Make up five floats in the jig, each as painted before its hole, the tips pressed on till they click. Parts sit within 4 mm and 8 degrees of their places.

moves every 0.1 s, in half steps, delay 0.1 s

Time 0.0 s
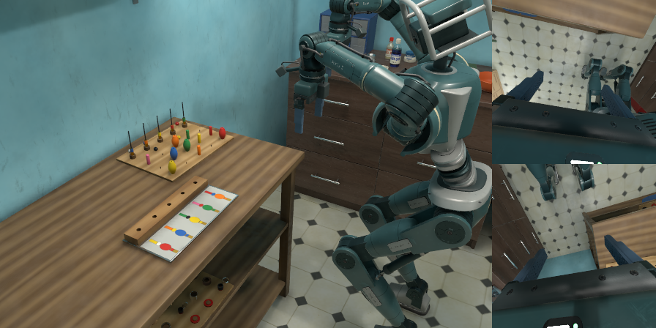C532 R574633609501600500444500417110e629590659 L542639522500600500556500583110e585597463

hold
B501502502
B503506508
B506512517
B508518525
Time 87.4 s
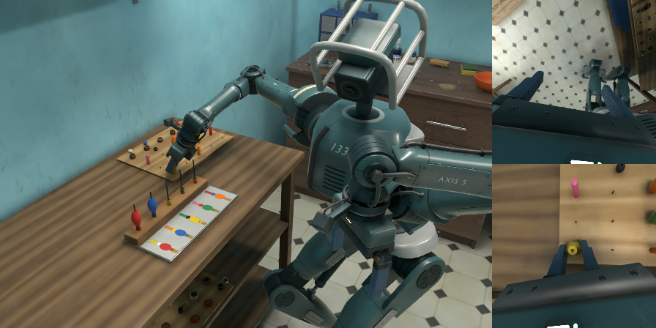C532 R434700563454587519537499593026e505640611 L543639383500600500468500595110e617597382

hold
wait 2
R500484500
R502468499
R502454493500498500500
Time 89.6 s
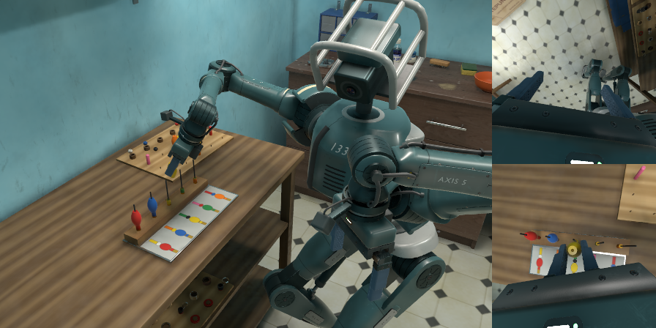C532 R444670511452587512523499597025e478625579 L543639383500600500468500595110e617597382

R500504497
hold
hold
hold
R489500506
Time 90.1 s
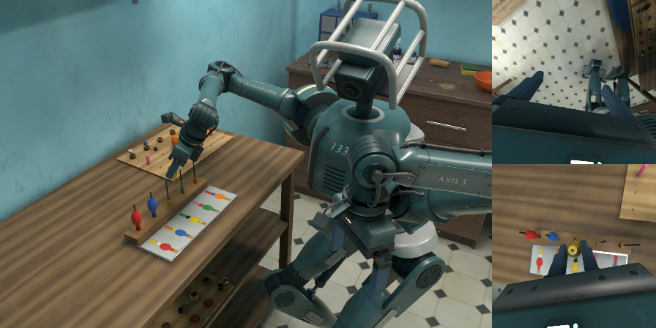C532 R444671511452587512523499597025e478625579 L543639383500600500468500595110e617597382

R476500508
R473502508
R478504507
R485506504
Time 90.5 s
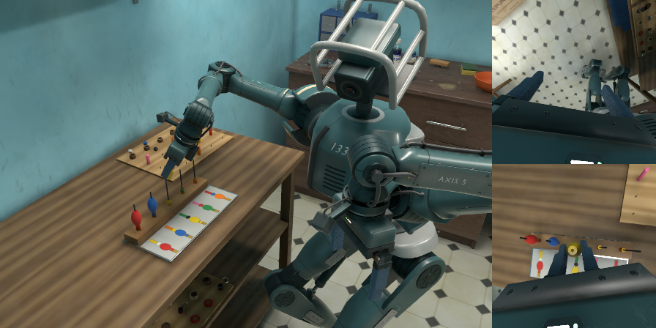C532 R440671512452587512523499597025e478626579 L543639383500600500468500595110e617597382

R491508502
R497510500
R500512500
R500518500
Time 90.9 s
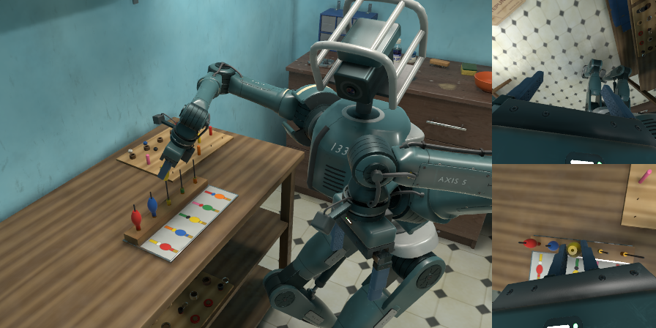C532 R438673512452587512523499597025e478627580 L543639383500600500468500595110e617597382

R500526500
R500538500
R500548500
R500554500e497516500
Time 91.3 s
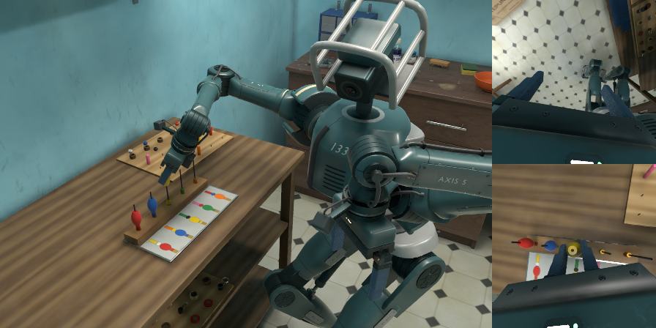C532 R438679512452587512523499597025e478629580 L543639383500600500468500595110e617597382

R500554500
R502540499
R502524499
R500510500
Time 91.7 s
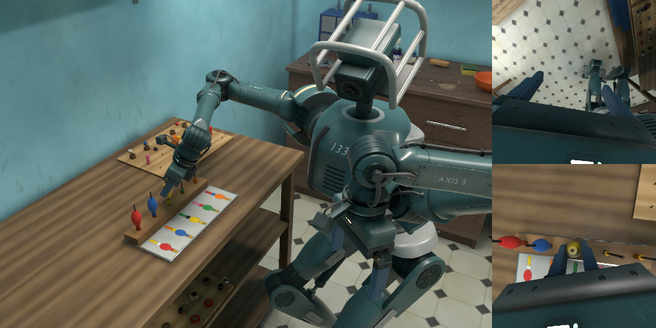C532 R438689512452587512523499597025e477633579 L543639383500600500468500595110e617597382

hold
hold
R500500500500500500516
hold
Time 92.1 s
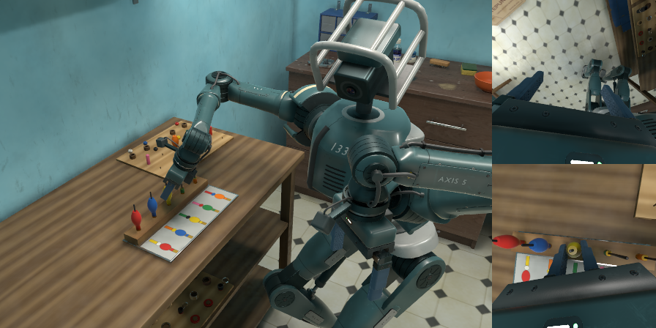C532 R438690512452587512523499597025e477634579 L543639383500600500468500595110e617597382

hold
hold
hold
hold
R507486500
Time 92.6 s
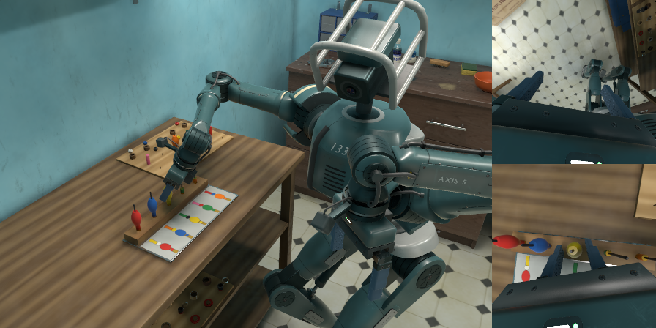C532 R438690512452587512523499597041e477634579 L543639383500600500468500595110e617597382

R516470498
R525454496500502500500
R530446497500504500500
R533446500500504500500
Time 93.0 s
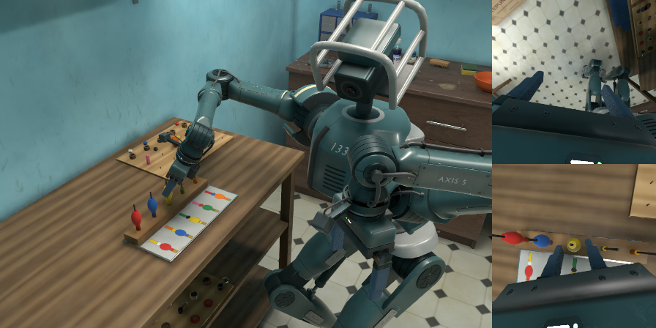C532 R441685512452587512523499597041e477631580 L543639383500600500468500595110e617597382

R530448507500504500500
R526456515500504500500
R524460522500504500500e515478516
R520470527500504500500
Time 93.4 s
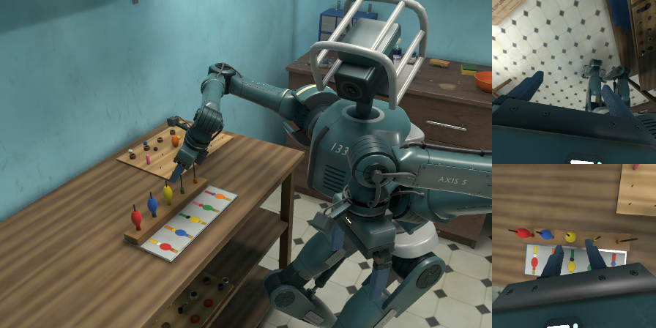C532 R448674513452587513526500597041e479627581 L543639383500600500468500595110e617597382

R515478534500504500500
R511486542502504499500
R508492547502504499500
R504502555500506500500
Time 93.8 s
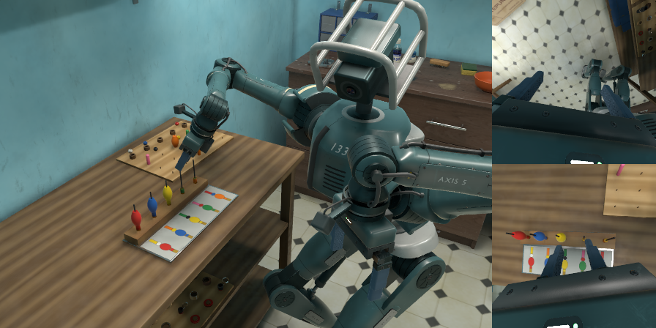C532 R451668520453587515529499596041e483625587 L543639383500600500468500595110e617597382

R501510564500506500500
R496518581500508500500
R494526595500510500500
R492528603500512500500
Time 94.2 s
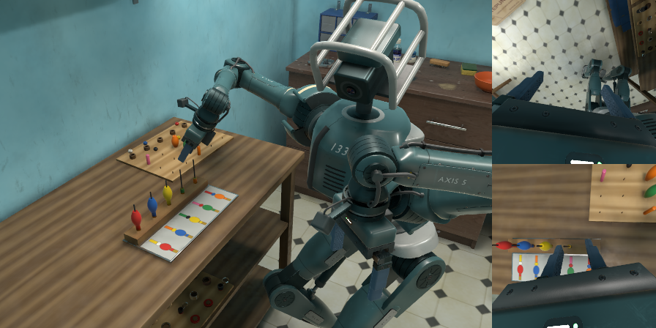C532 R451670534453587517533499594041e491630599 L543639383500600500468500595110e617597382

R492528603502512499500
R492528606502512499500
R492528606501512502500
R493528608501512502500
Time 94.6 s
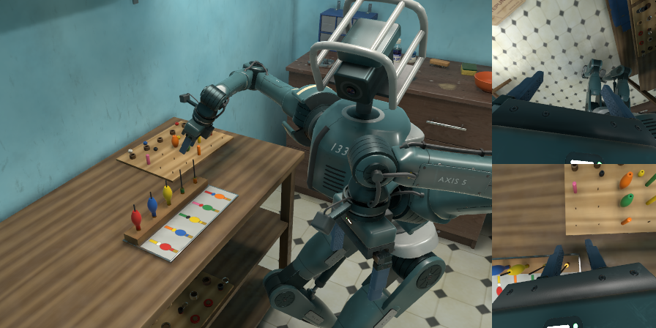C532 R450676557456587521541499591041e507638612 L543639383500600500468500595110e617597382

R492528606500510500500
R492530606500510500500
R492530603500510500500e565524516
R495532596502508499500e553524510
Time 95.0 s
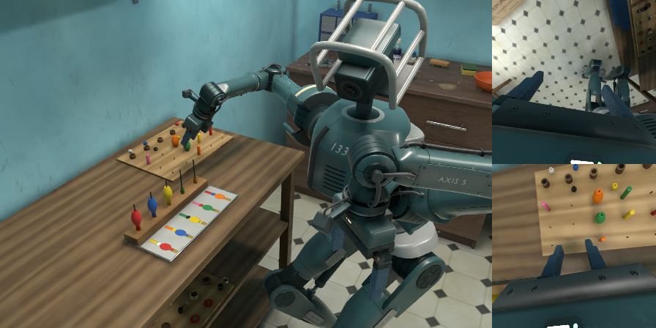C532 R448683580457587524548499588041e524643619 L543639383500600500468500595110e617597382

R494530582502506499500
R497526552
R500520527501502502500
R498510511
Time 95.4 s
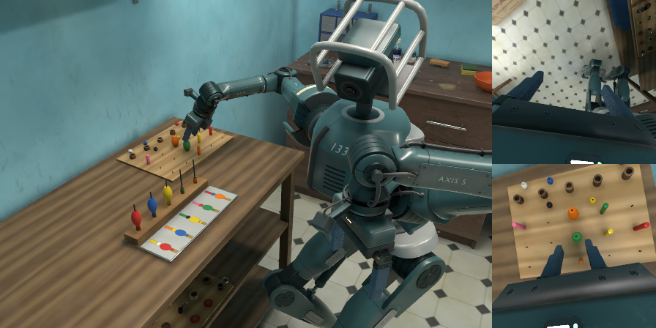C532 R447689597459587526552498586041e533646621 L543639383500600500468500595110e617597382

hold
R499500498
hold
hold
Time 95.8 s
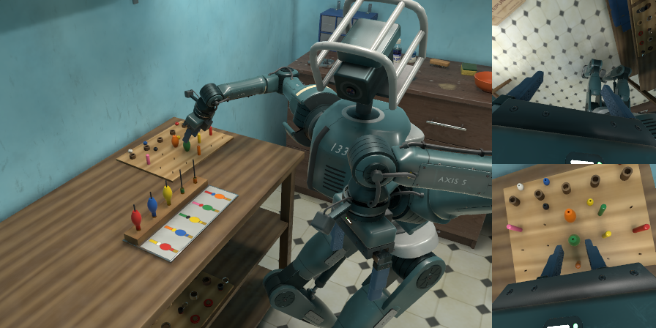C532 R447690598458587527552499585041e534646621 L543639383500600500468500595110e617597382

hold
R495512504
R488528507
R481540512
R480542513
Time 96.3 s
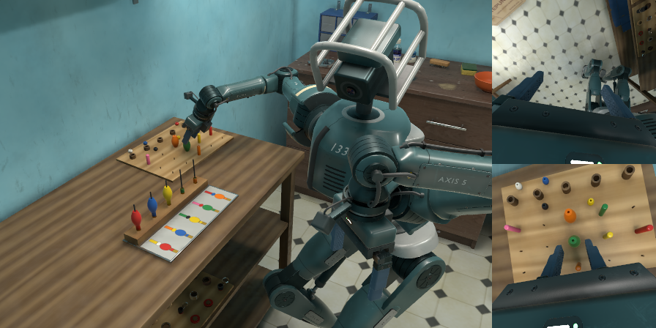C532 R446693599458587527552499585041e534646621 L543639383500600500468500595110e617597382

R486532511
R492516506
R498506501
R500502500
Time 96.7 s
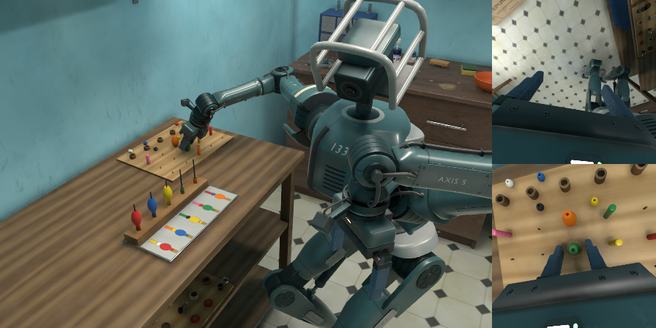C532 R442700601458587527552499585041e531645621 L543639383500600500468500595110e617597382

hold
R500500500500500500460
R500500500500500500460
R500500500500500500461
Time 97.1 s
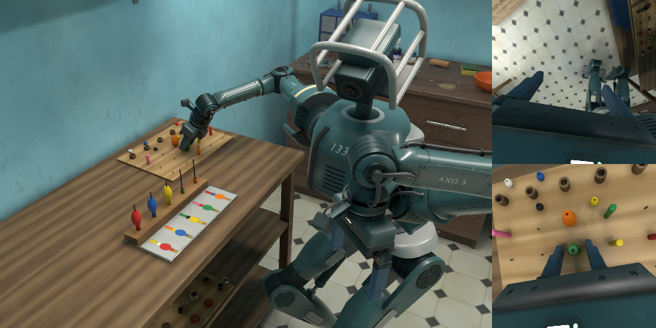C532 R442700601458587527552499585039e531645621 L543639383500600500468500595110e617597382

hold
hold
hold
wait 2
R500484500
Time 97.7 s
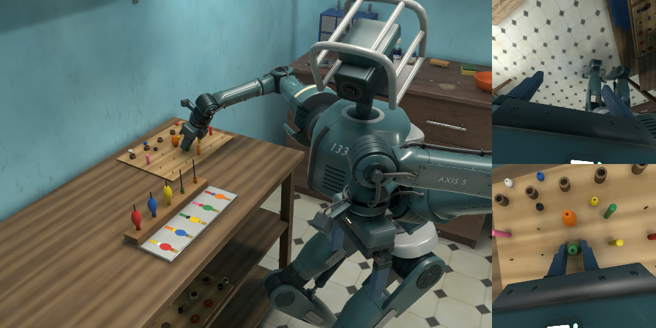C532 R442700601458587527552499585026e531645621 L543639383500600500468500595110e617597382

R500466500
R502456493500498500500
R502454483
R503454470500496500500
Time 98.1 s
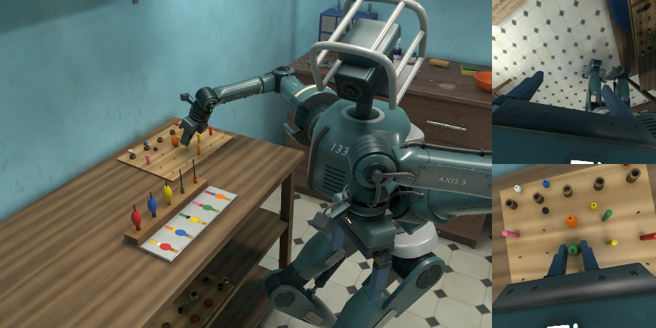C532 R443693600458587527552499586026e532645621 L543639383500600500468500595110e617597382

R505456456500494500500
R508460444499494498500
R508466434499492498500
R509468418500490500500
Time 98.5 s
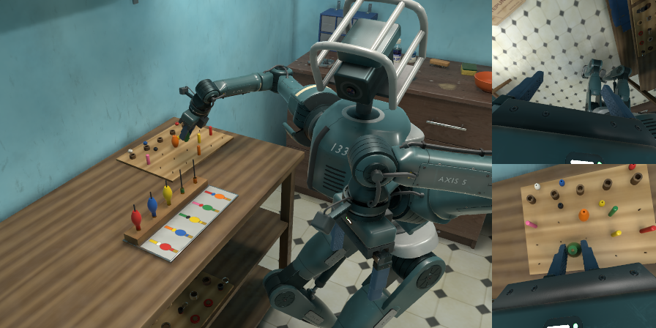C532 R444684590457587525548499588026e529644620 L543639383500600500468500595110e616597382

R512470406500488500500
R513470398500486500500
R514470392500486500500
R514470392500486500500
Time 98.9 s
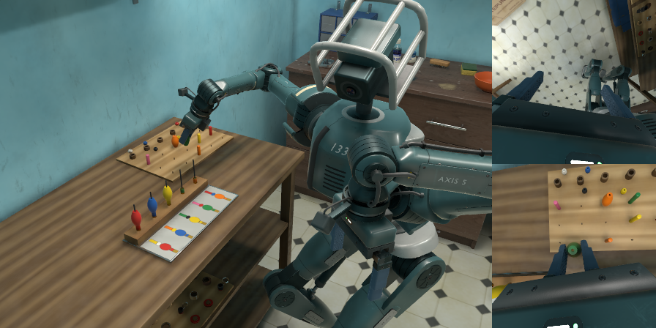C532 R446677569455587521540499592026e519641617 L543639383500600500468500595110e616597382

R513470390500484500500e427466460
R514470389499484498500e425460454
R514470392497486500500e428456444
R514480399499490498500
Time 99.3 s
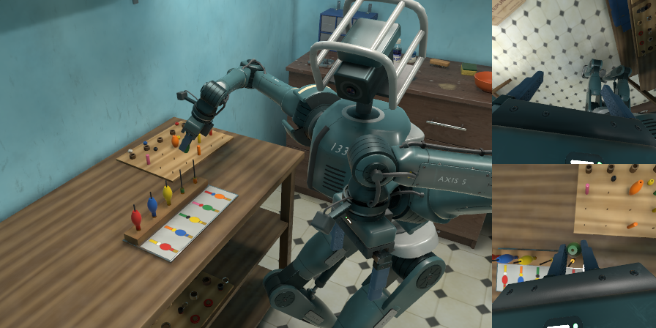C532 R450670546453587515529499596026e502634609 L543638383500600500468500595110e616597382

R511486412500492500500
R509496428500492500500
R508506447
R504514469498498501500
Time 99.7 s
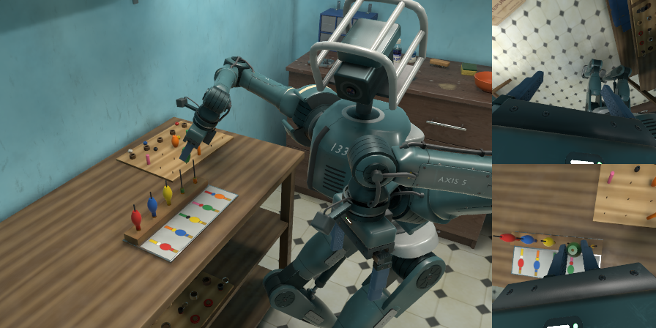C532 R452668528452587513524498597026e489628596 L543639383500600500468500595110e617597382

R501516484498498501500
R501512494
hold
hold
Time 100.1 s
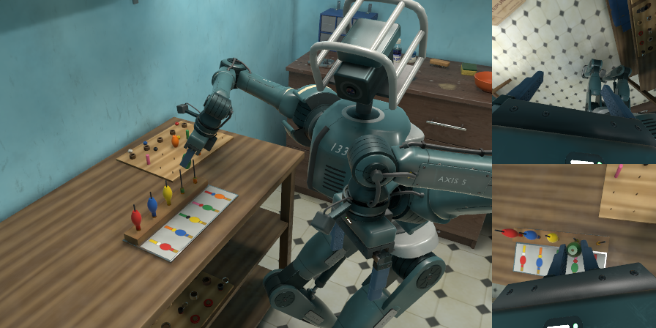C532 R452671525452587512523499597026e487628593 L543639383500600500468500595110e617597382

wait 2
R488500504
R478500507
R473502508
R478504507
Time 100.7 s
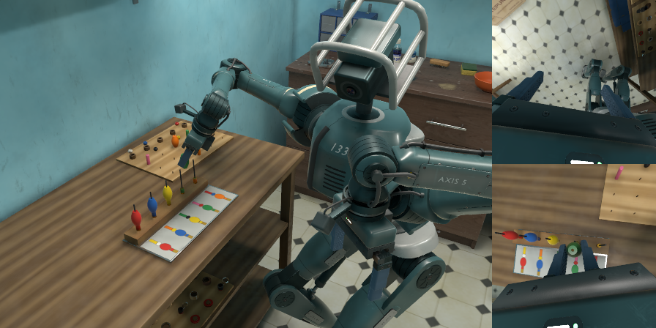C532 R450671526452587512523499597026e487628593 L543639383500600500468500595110e617597382

R484506505
R492508503
R497510500
R500512500
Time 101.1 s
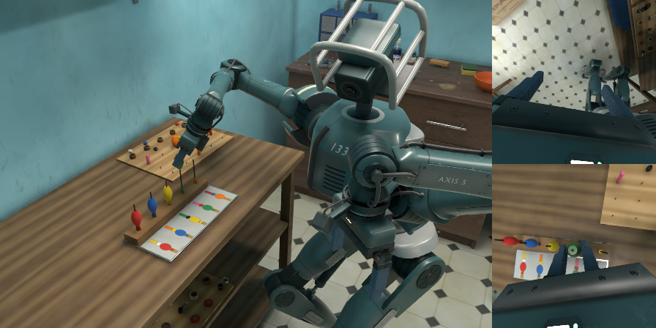C532 R446672527452587512523499597026e487629594 L543639383500600500468500595110e617597382

R500518500
R500526500
R502538499
R502548499e498510501
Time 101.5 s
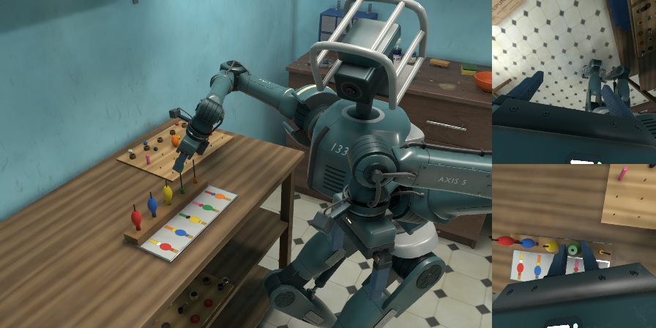C532 R446676527452587512523499597026e487631594 L543639383500600500468500595110e617597382

R500554500
R500552500
R500540500
R500524500
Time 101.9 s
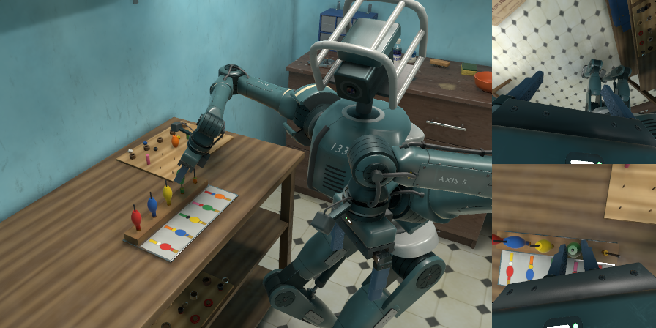C532 R447687527452587512523499597026e486634594 L543639383500600500468500595110e617597382

R500510500
hold
hold
R500500500500500500515
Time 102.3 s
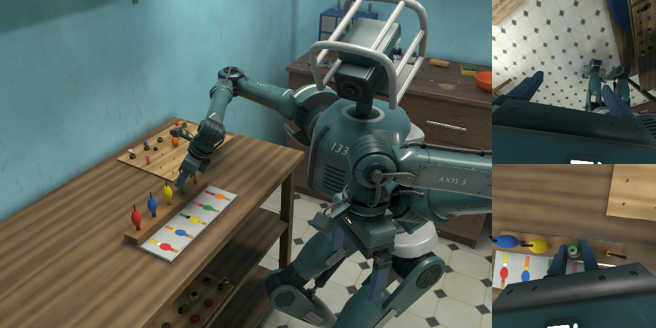C532 R447690527452587512523499597026e486635594 L543639383500600500468500595110e617597382

hold
hold
hold
hold
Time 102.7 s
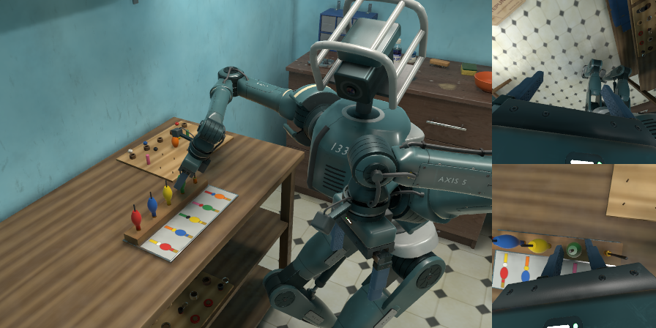C532 R447690527452587512523499597041e486635594 L543639383500600500468500595110e617597382

hold
R508486497
R516468495
R526452495500502500500
R532444499
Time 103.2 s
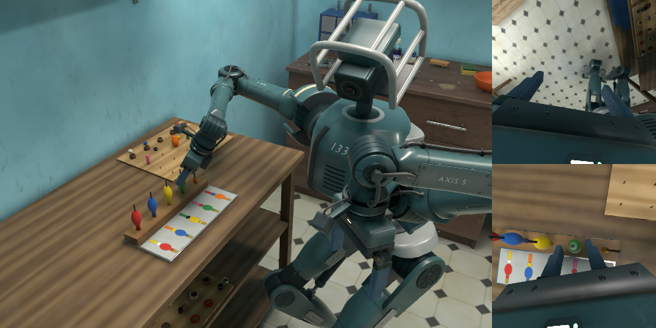C532 R449686526452587512523499597041e486634594 L543639383500600500468500595110e617597382

R531442504500504500500
R527448510500506500500e509476506
R522456516e514478509
R518462524502504499500
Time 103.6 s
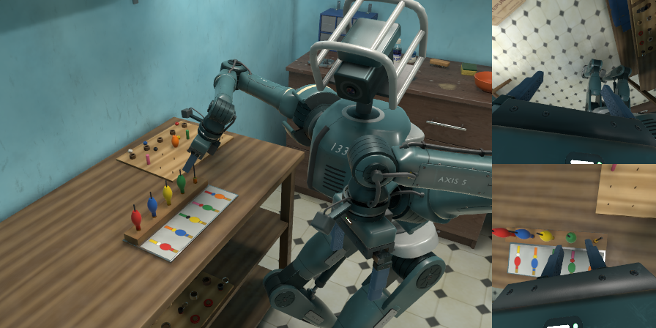C532 R455674527452587513526499597041e487630594 L543639383500600500468500595110e617597382

R510472533502504499500
R503484538500504500500
R496494548500506500500
R492502556500506500500
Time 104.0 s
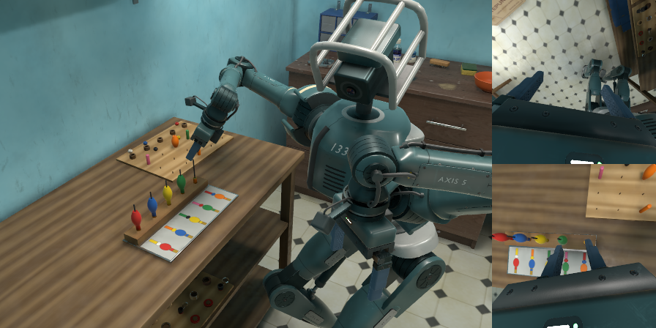C532 R457669534452587515528499596041e492629599 L543639383500600500468500595110e617597382

R483512568500508500500
R477522580500510500500
R471530592500510500500
R467532600500512500500
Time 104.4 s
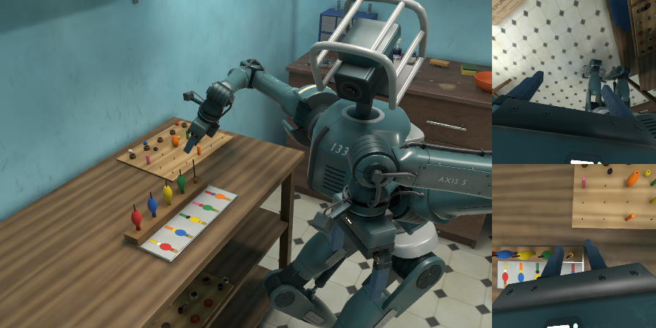C532 R453672550454587517534499594041e502634609 L543639383500600500468500595110e617597382

R468534604500512500500
R468534604500512500500
R466534605500512500500
R467534602503512500500
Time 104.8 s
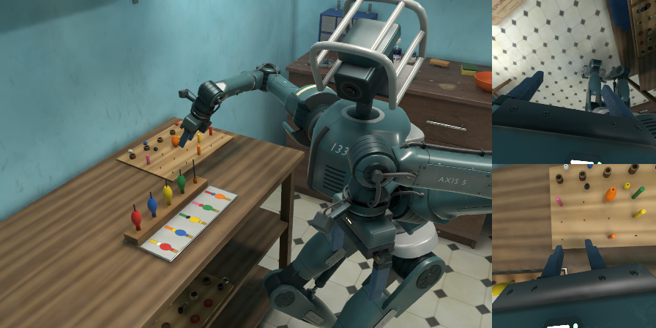C532 R446679572456587521543500591041e517641617 L543639383500600500468500595110e617597382

R468534604503512500500
R467532602500510500500
R469530596500508500500e522512506 Le500500500
R472526583500508500500
